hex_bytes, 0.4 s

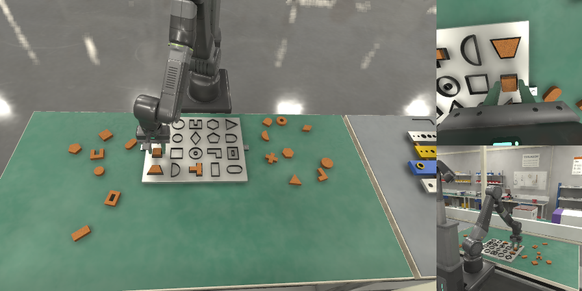R -175 812 561, 0 100 0, -100 0 -6, 39. Base. Camera 853, 6 80 59, 100 -7 0

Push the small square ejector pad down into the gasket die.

80480479E8077F57FFAFE800800800
